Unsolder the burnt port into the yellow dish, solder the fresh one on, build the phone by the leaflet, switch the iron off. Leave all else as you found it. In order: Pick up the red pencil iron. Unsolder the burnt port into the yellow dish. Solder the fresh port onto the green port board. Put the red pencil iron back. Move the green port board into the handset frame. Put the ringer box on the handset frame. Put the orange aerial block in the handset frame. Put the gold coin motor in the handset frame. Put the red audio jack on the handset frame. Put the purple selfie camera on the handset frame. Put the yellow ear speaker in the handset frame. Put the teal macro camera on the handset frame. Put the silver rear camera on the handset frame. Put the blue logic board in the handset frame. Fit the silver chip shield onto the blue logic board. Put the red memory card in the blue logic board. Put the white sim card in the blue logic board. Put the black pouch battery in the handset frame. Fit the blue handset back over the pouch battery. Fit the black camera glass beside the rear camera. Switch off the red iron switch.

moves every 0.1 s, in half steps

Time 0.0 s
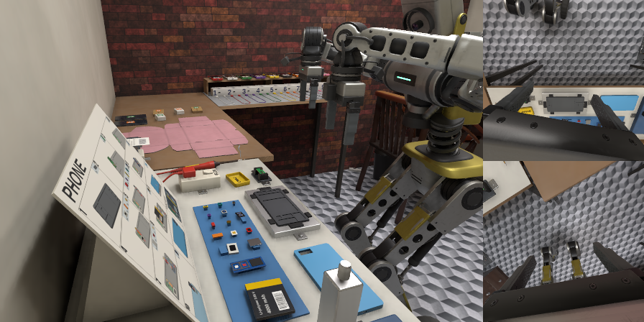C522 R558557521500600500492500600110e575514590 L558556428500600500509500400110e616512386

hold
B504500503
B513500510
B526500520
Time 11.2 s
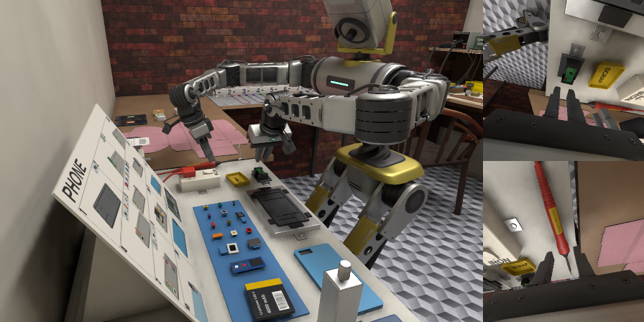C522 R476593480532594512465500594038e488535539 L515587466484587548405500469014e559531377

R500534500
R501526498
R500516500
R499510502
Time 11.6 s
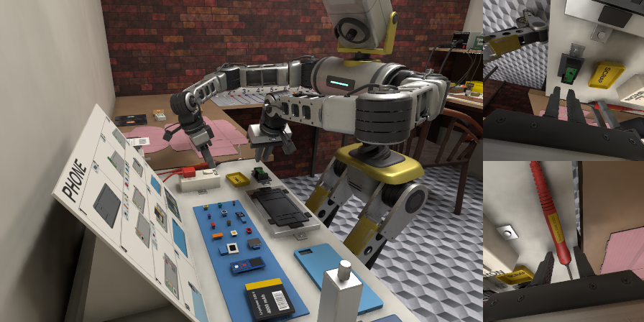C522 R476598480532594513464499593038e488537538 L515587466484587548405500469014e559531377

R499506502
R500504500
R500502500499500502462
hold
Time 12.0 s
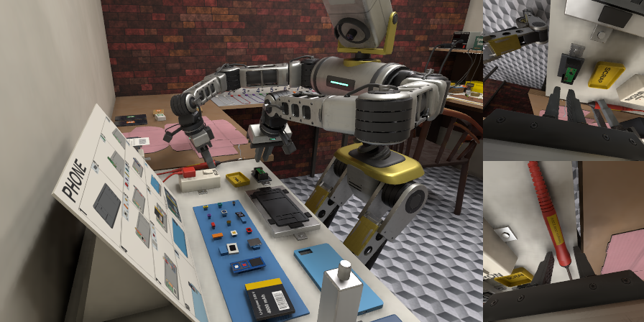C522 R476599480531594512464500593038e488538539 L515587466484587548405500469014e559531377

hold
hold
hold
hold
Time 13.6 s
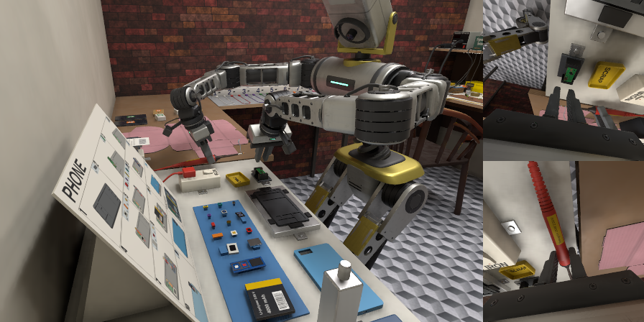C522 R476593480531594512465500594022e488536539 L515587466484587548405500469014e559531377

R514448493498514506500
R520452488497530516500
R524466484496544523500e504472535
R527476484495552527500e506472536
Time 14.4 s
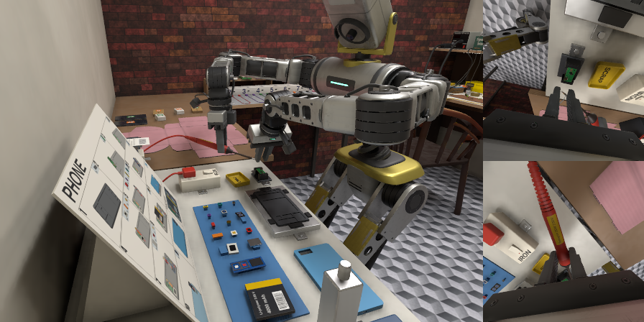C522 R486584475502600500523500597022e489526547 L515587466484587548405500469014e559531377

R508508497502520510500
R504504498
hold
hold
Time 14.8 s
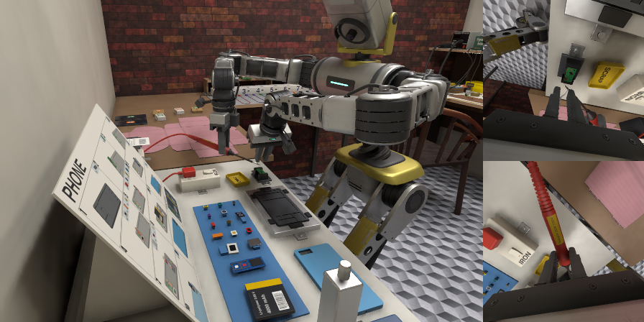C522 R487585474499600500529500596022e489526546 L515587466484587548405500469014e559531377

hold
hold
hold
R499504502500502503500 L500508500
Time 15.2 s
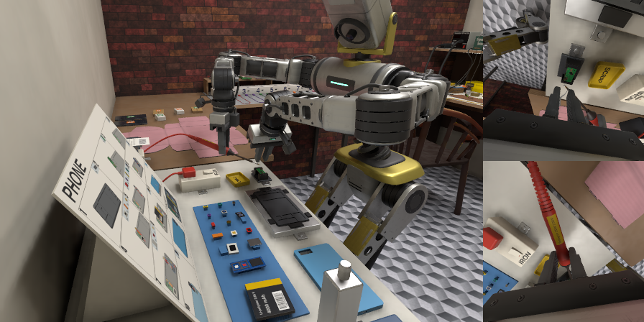C522 R487585474499600500529500596022e489526546 L515587466484587548405500469014e559531377

R496508502 L500516500
R497508503500500500500 L500520500
L500518500
L500516500
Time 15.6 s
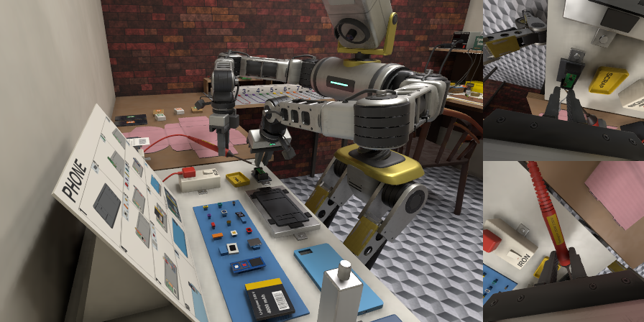C522 R487586475499600500529500596022e489527547 L515591466484587548405500469014e559533378

L500512500
L500510500
L500506500
L500504500
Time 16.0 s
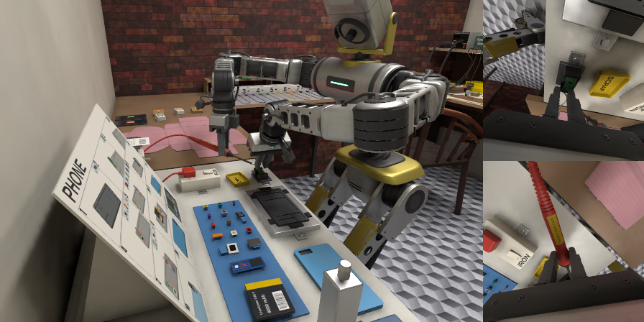C522 R487586475499600500529500596022e489527547 L515593466484587548405500469014e559535378

hold
hold
hold
L500500500500500500497
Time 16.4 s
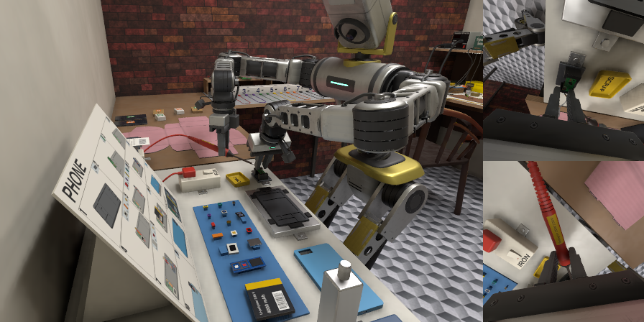C522 R487586475499600500529500596022e489527547 L515593466484587548405500469014e559535378

L500500500500500500496
hold
L500500500500500500497
hold
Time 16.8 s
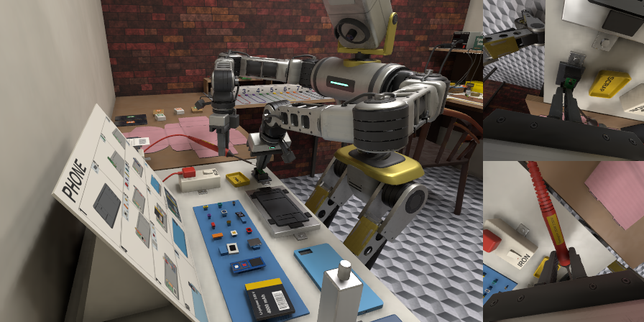C522 R487586475499600500529500596022e489527547 L515593466484587548405500469005e559535378

hold
hold
hold
R502502494
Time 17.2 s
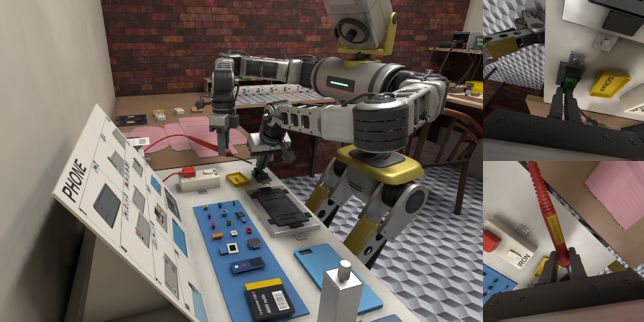C522 R487586475499600500529500596022e489527547 L515593466484587548405500469005e559535378

R505504488
R505502488
R504500493
R501502496
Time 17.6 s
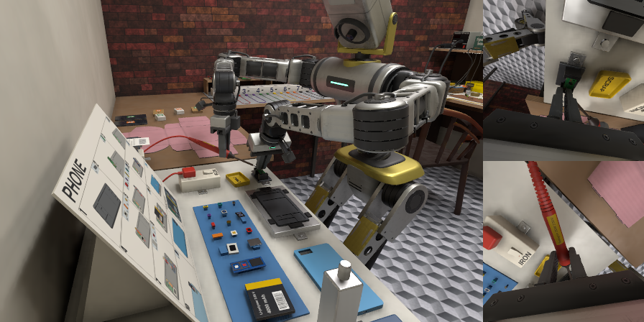C522 R487586473499600501529500596022e489527545 L515593466484587548405500469005e559535378

R500504497
R501504498
hold
hold
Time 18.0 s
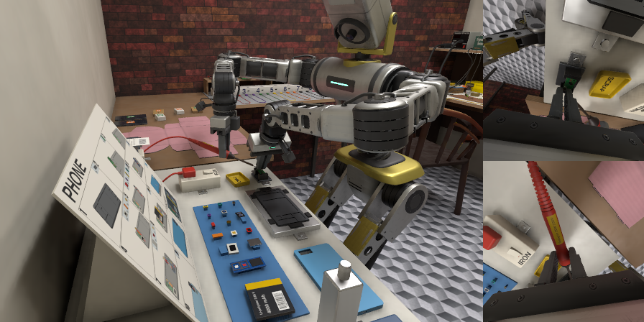C522 R487587473499600500528500596022e489527545 L515593466484587548405500469005e559535378

hold
hold
hold
hold
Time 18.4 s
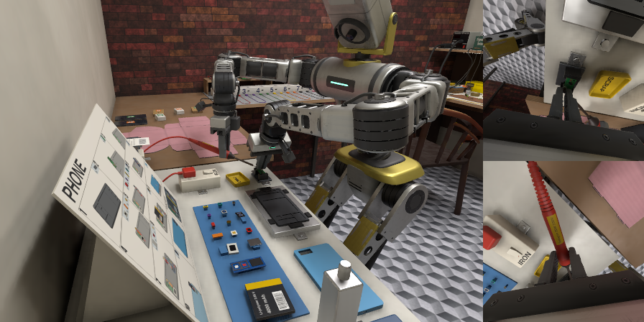C522 R487587473499600501528500596022e489527545 L515593466484587548405500469005e559535378

hold
hold
hold
hold
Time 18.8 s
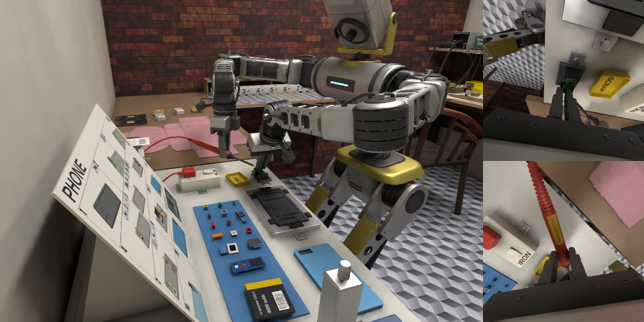C522 R487587473499600501528500596022e489527545 L515593466484587548405500469005e559535378

hold
hold
hold
hold
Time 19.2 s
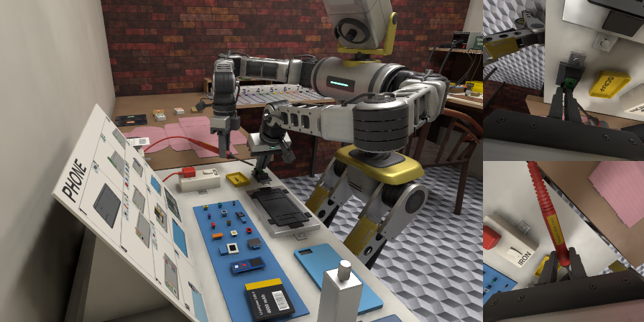C522 R487587473499600501528500596022e489527545 L515593466484587547405500469005e559535378

hold
hold
hold
hold
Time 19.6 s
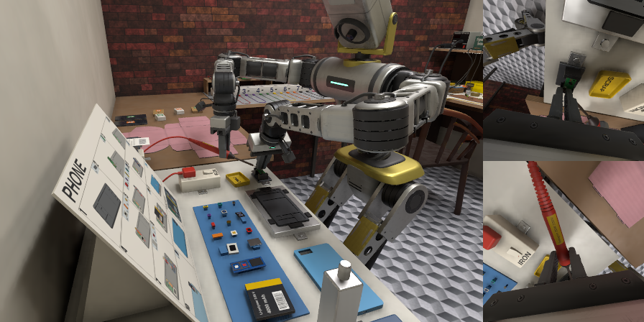C522 R487587473499600501528500596022e489527545 L515593466484587547405500469005e559535378

hold
hold
hold
hold
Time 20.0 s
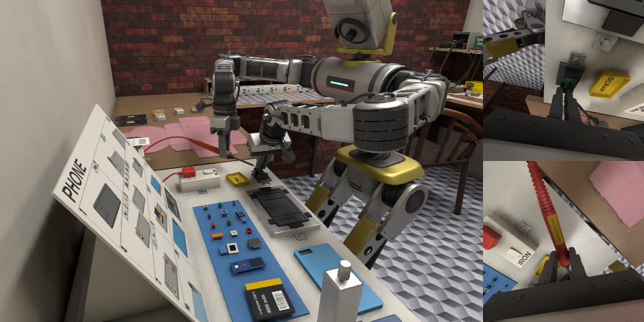C522 R487587473499600501528500596022e489527545 L515593466484587547405500469005e559535378

hold
hold
L500498500
L500496500
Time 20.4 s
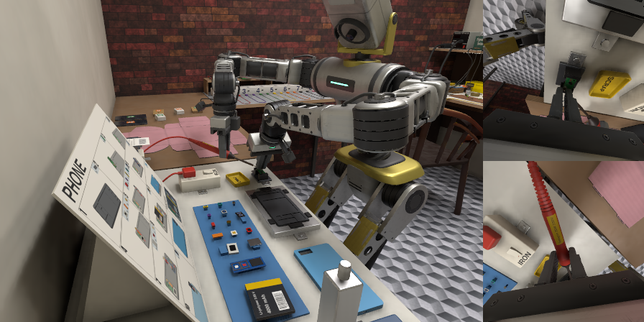C522 R487587473499600501528500596022e489527545 L515593466484587548405500469005e559535378

hold
L500496500
hold
L500500500
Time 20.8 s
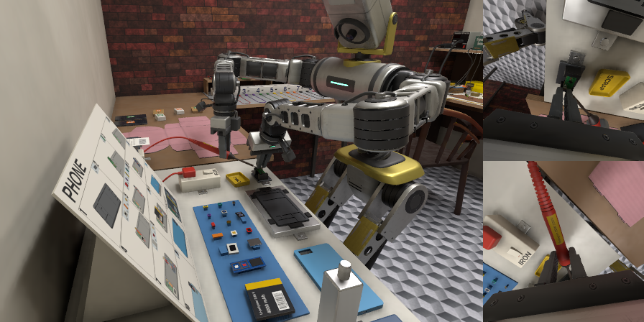C522 R488587473499600500529500596022e489527545 L515592466484587548405500469005e559534378

hold
hold
hold
hold
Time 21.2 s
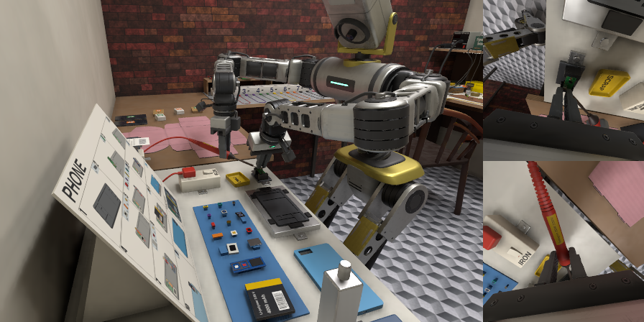C522 R488587473499600500529500596022e489527545 L515592466484587548405500469005e559534378

R497498503 L500496500
R495494509 L500492500
R492490519 L496486499
R490488523 L491482495500498500500
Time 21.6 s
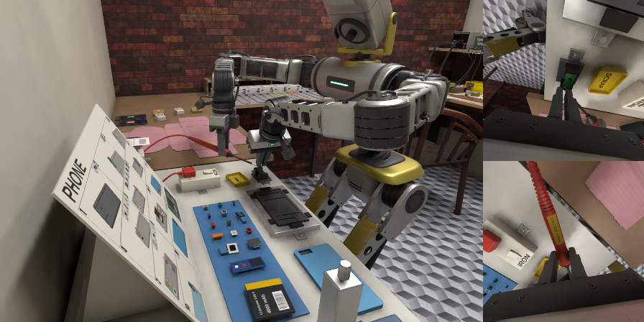C522 R486586475499600500529500596022e489527547 L514590465484586548405500469005e559534378

R494492516 L467488483502490501500
R498498506 L442498469502484501500
L429504460504480501500e500502500
L429508460504480501500
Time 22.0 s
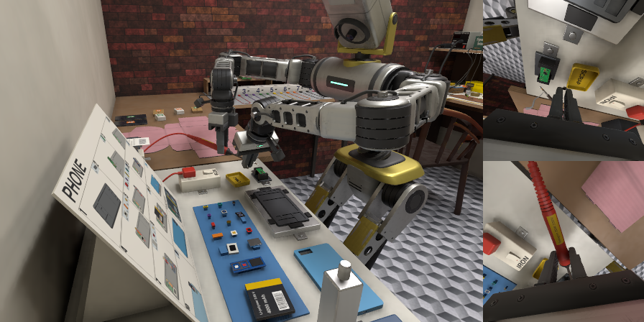C522 R486585477499600500529500596022e489527549 L504589460479586547409500459005e559534377

L448522471502486501500
L472536487502494501500
L491536495
L498526499
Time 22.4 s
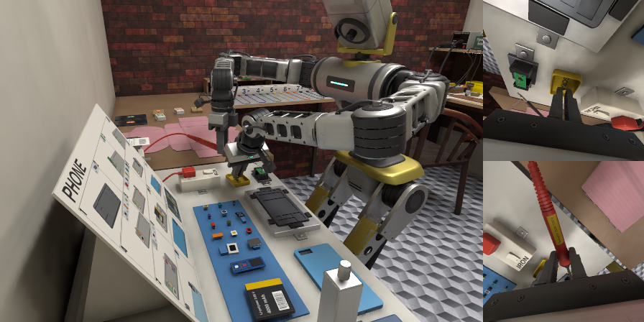C522 R486585477499600500529500596022e489527549 L497595456476585547411500454005e559538378

L500514500
L500506500500498500509
hold
hold
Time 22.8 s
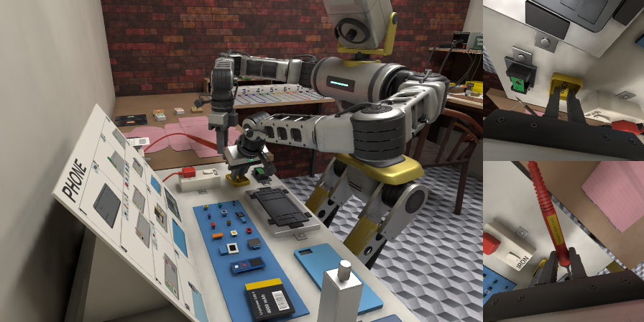C522 R486585477499600500529500596022e489527549 L497597456475585547412500453014e559539378

hold
hold
hold
hold
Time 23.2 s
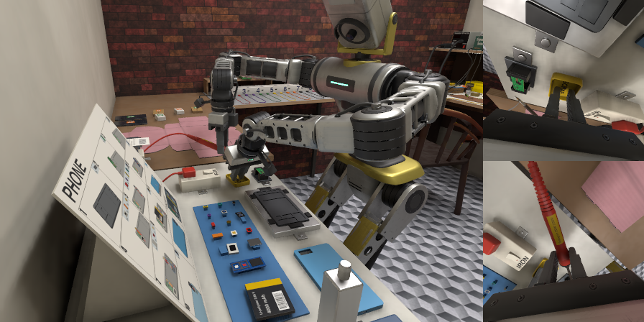C522 R486585477499600500529500596022e489527549 L497597456475585547412500453014e559539378

hold
L500494500
L500486500
L500478497
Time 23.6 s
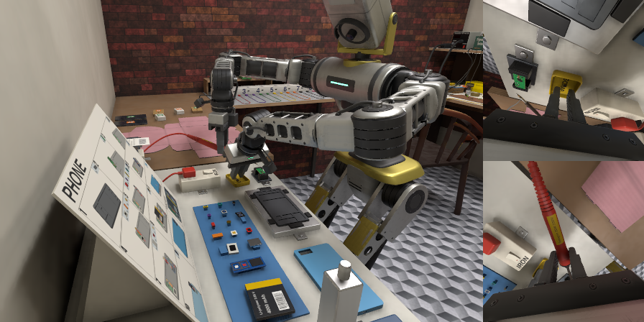C522 R486585477499600500529500596022e489527549 L497595456475585547412500453014e559538378

L499474489500502500500
L498478459502506501500
L497484426502510501500
L495490404504514501500e547504466
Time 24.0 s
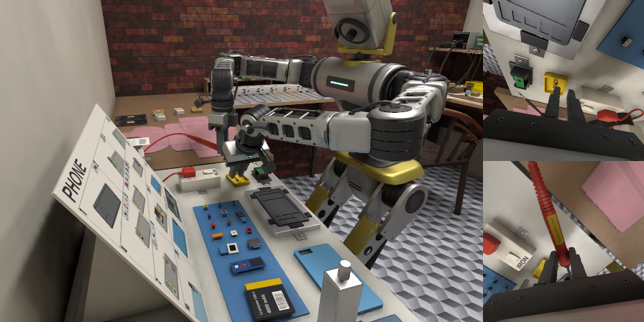C522 R486585477499600500529500596022e489527549 L496591445477584549409500458014e564537374

L495492398504516501500
L495494401503514503500
L497496411503512503500
L498498435503510500500
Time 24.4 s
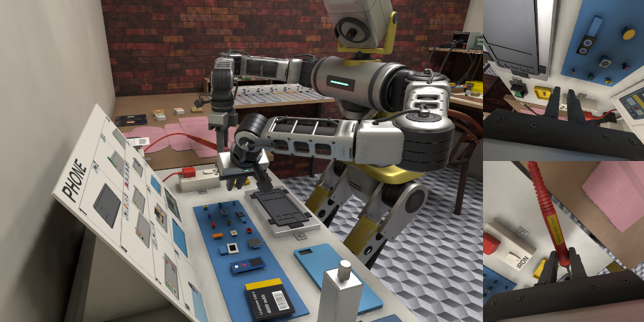C522 R486585477499600500529500596022e489526549 L495590424481582554406500467014e572539369

L498498459502506501500
L499500483500504500500
L500500494
hold
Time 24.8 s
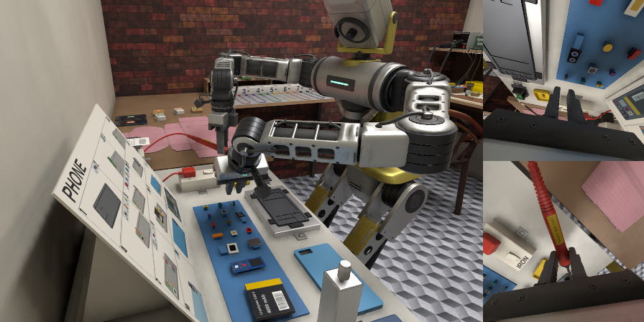C522 R486585477499600500529500596022e489526549 L495590421483582555405500469014e573540368

hold
hold
hold
hold
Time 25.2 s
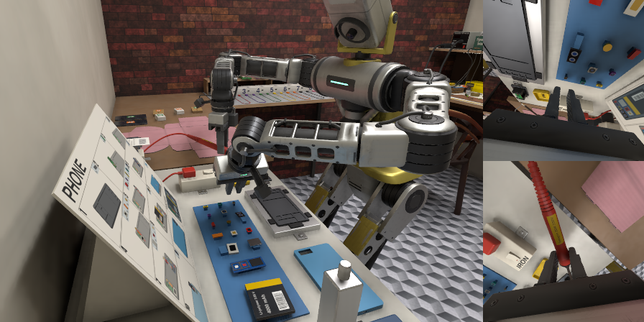C522 R486585477499600500529500596022e489526549 L495590421483582554405500469014e573540368

L500508500499500502500
L501518498
L501522498
L500520500
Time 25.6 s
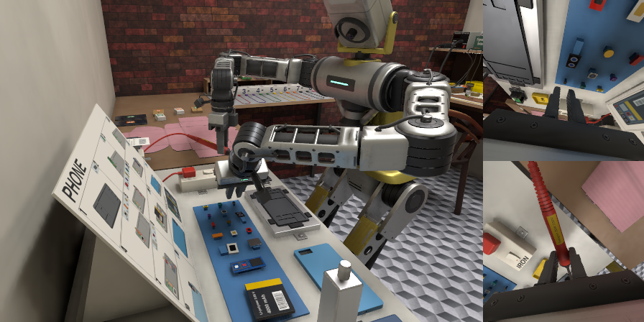C522 R486585477499600500529500596022e489526549 L495593421482582554405499469014e573541368

L502516501498500499500
L500514500
L500510500e497494500
L500508500e497496500
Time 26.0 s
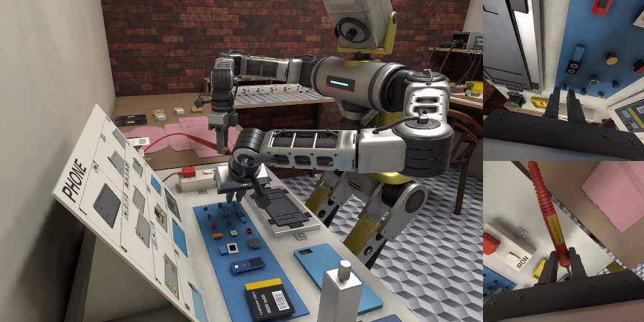C522 R486585477499600500529500596022e489527549 L495596421483583553405500469014e573542369

hold
hold
hold
L500500500500500500497
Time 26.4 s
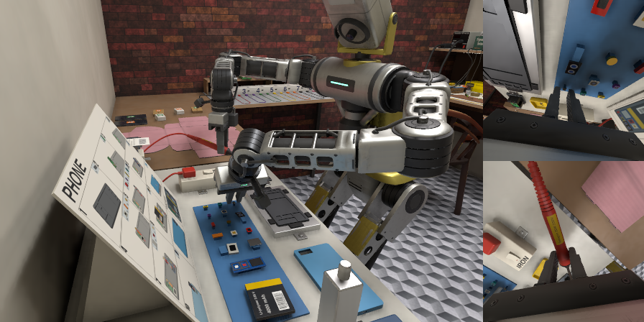C522 R486585477499600500529500596022e489527549 L495596421483583553405500469014e573541369

L500500500500500500496
hold
L500500500500500500497
hold
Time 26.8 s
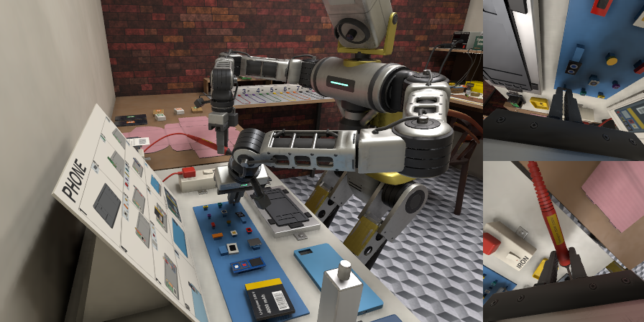C522 R486585477499600500529500596022e489527549 L495596421483583553405500469005e573541369

L500500500500500500497
hold
hold
L500494500500500500509
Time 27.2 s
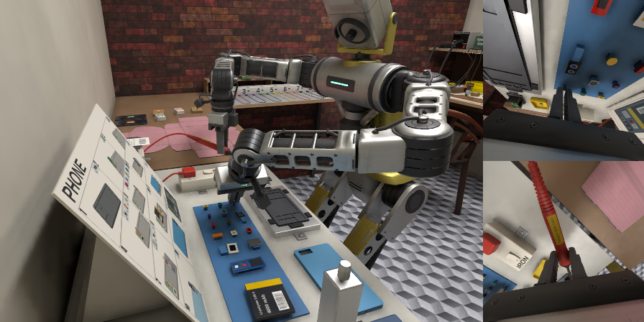C522 R486585477499600500529500596022e489527549 L495596421483583553405500469004e573541369

L500486500
L502478501
L505474510
L519478540497500500500
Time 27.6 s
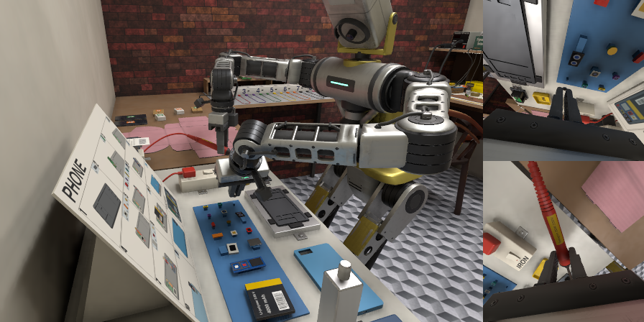C522 R486585477499600500529500596022e489527549 L496591423482583553405500469005e573540368

L531486571
L540492592497500497500
L545496599497500497500e482484508
L546498603496500499500e470480517
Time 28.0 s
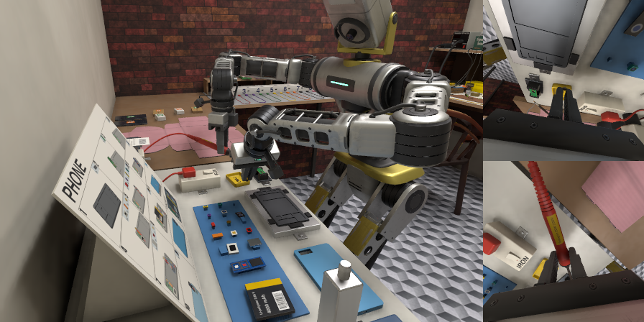C522 R486585477499600500529500596022e489527549 L505590442483585551405500469005e571537369

L545498601496500499500e462482523
L544498596497500497500
L539498586497500497500
L528500563
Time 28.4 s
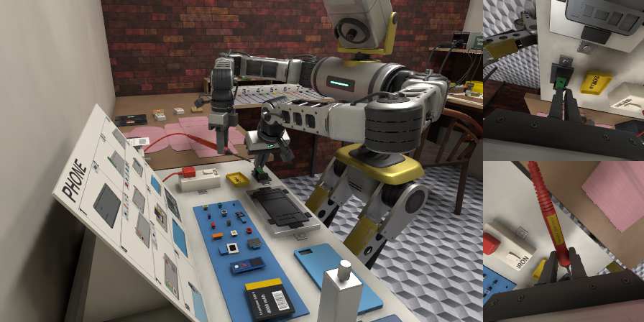C522 R486585477499600500529500596022e489527549 L513589460484586548405500469005e563534375

L517500538498500499500
L508500518
hold
hold
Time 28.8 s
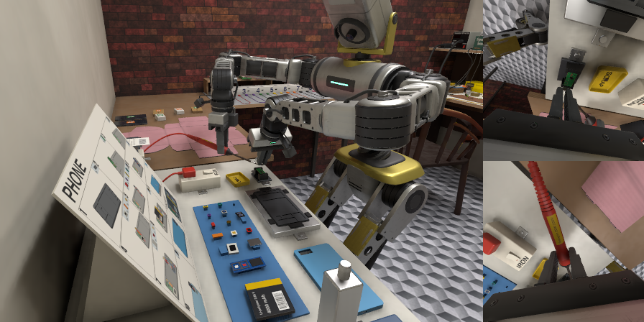C522 R486585477499600500529500596022e489527549 L515589466485587548405500469005e559534377

hold
hold
hold
hold
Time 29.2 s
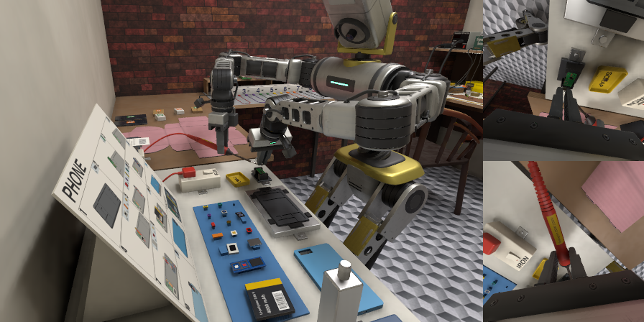C522 R486585477499600500529500596022e489527549 L515589465485587548405500469005e560534377

L500508500
L500514500499500502500
L500514500
L500510500
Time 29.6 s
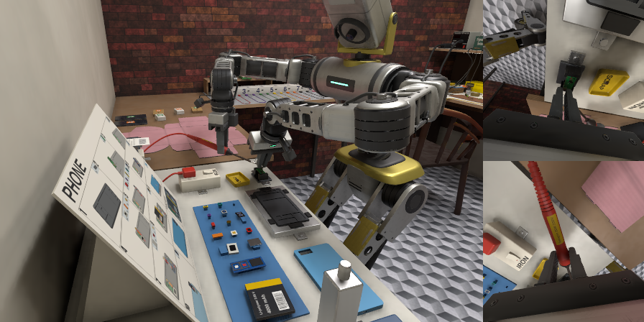C522 R486585477499600500529500596022e489527549 L515592465484587547405499469005e559535377

L500508500
L500506500
L499504502
hold
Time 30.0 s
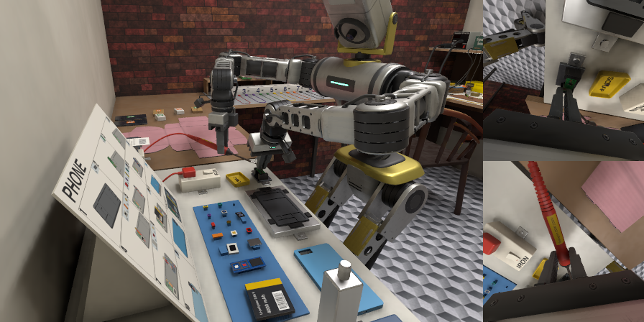C522 R486585477499600500529500596022e489527549 L515593466484587547405499469005e559535377

L496502502
L495502503
R502502491
R506504484
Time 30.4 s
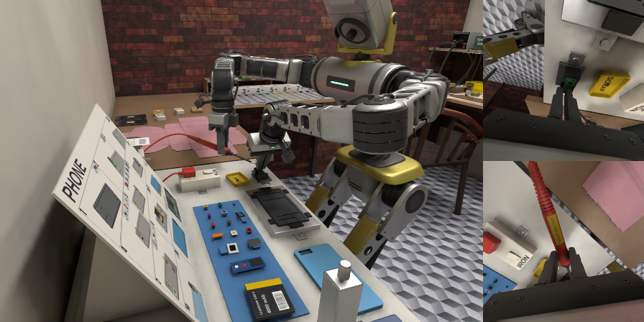C522 R486585476499600500529500596022e489527548 L515593466484587547405500469005e559535378

R507506482 L499502502
R505506488
R503504490 L500502500
hold
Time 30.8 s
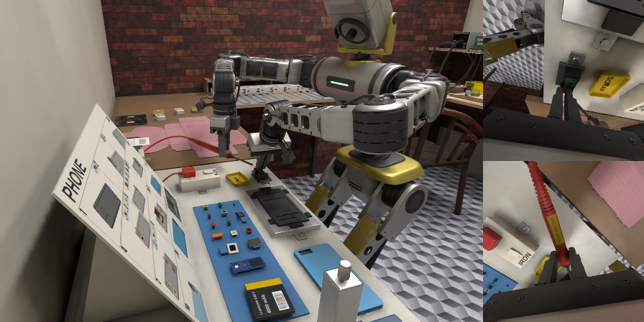C522 R487586473499600501529500596022e489527545 L515593466484587547405499469005e559535378

R501502496
R503504497
R501504498
hold
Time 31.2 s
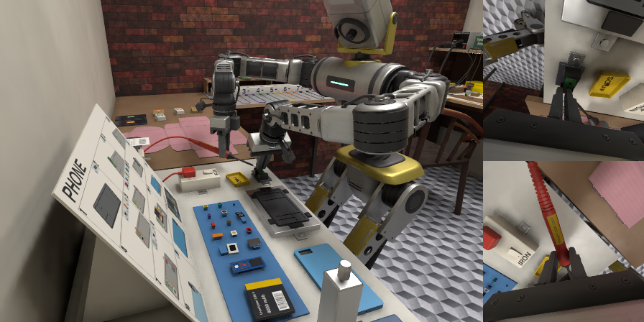C522 R487587473499600500528500596022e489527545 L515593466484587547405499469005e559535378

hold
hold
hold
hold
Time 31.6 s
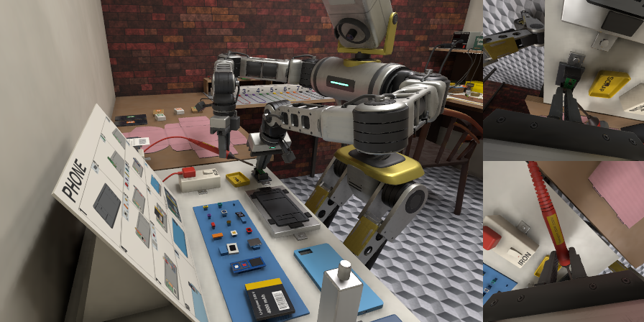C522 R487587473499600500528500596022e489527545 L515593466484587547405499469005e559535378

hold
hold
hold
hold
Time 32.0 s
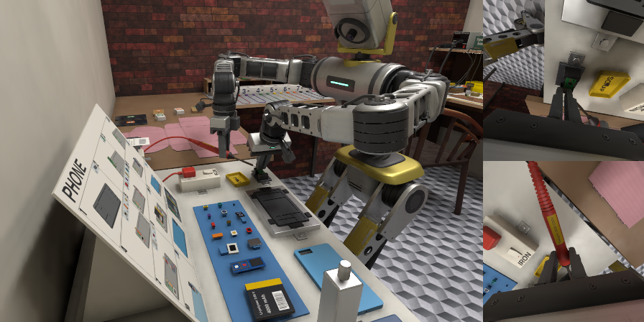C522 R487587473499600500528500596022e489527545 L515593466484587547405499469005e559535378

hold
hold
hold
hold
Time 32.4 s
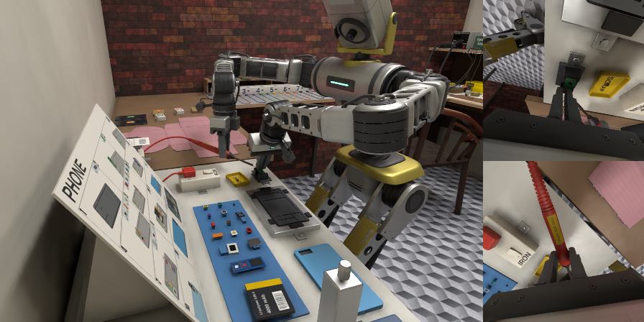C522 R487587473499600500528500596022e489527545 L515593466484587547405499469005e559535378

hold
hold
hold
hold
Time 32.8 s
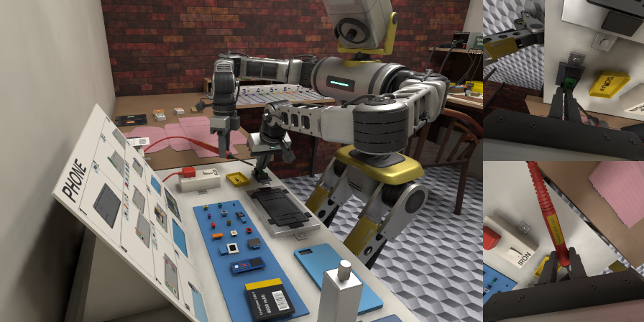C522 R487587473499600500528500596022e489527545 L515593466484587547405499469005e559535378

hold
hold
hold
hold
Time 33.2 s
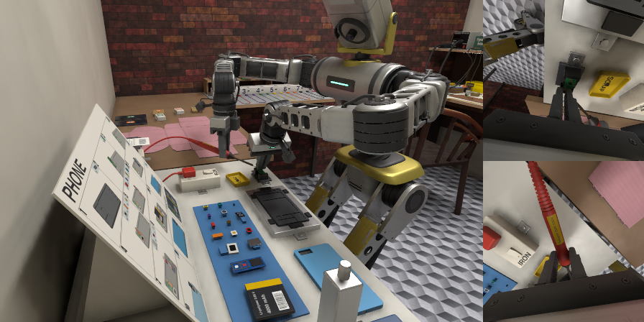C522 R487587473499600500528500596022e489527545 L515593466484587547405499469005e559535378

hold
hold
hold
hold
